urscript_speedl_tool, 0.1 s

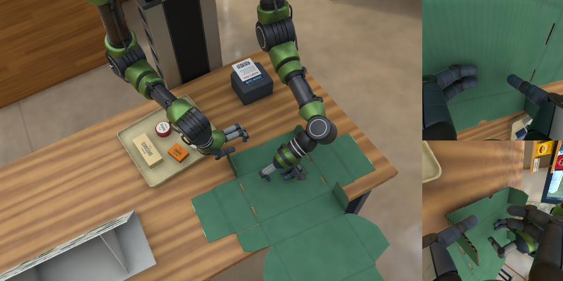R -14 1059 650, 73 62 29, 57 -79 23, 45, tips 0 -31 129, 12 31 131, -12 31 131. L 93 1129 553, -30 95 -13, -88 -32 -36, 45, tips 0 32 130, 12 -30 131, -12 -30 131. Base. Camera 1141, -9 84 53, 99 10 0

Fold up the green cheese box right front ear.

speedl(in_tool([-0.119, 0.047, -0.036, 0.00, 0.00, 0.00]), a=5) # right
rq_move(163) # right
set_thumb([0.000, 0.000, 0.000]) # right
set_index([0.000, 0.000, 0.000]) # right
set_middle([0.000, 0.000, 0.000]) # right
speedl(in_tool([0.000, 0.000, 0.000, 0.00, 0.00, 0.00]), a=5) # left
rq_move(138) # left
set_thumb([0.000, 0.000, 0.000]) # left
set_index([0.000, 0.000, 0.000]) # left
set_middle([0.000, 0.000, 0.000]) # left
set_base([0.000, 0.000, 0.00])
